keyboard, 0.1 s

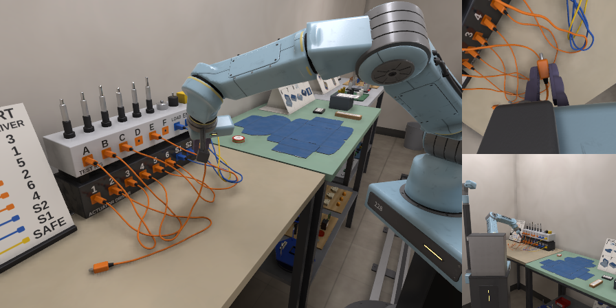R -81 292 691, -17 87 47, 94 0 35, 15. Base. Camera 1325, 0 41 91, 100 -1 0

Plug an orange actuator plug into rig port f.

> a8 f1 w15 q4 x15
